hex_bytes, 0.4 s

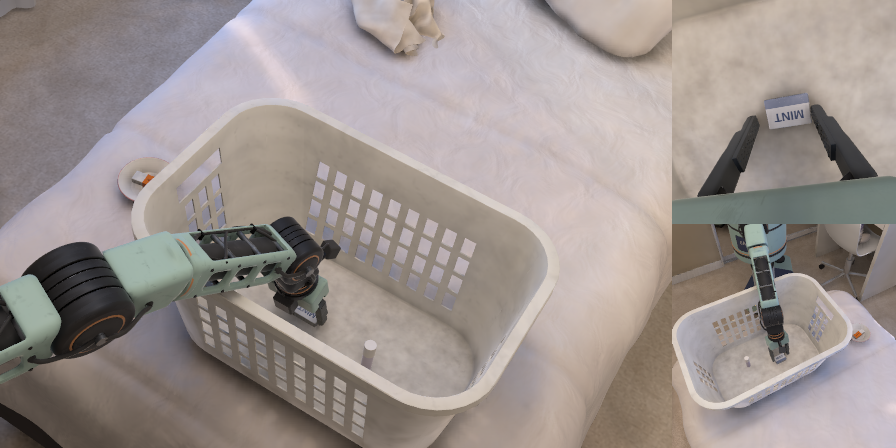R 63 1398 905, 14 97 19, 85 -2 -53, 61. Camera 1423, 7 79 61, 100 -8 0

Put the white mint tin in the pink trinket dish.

7EC77E8128117E28063C0
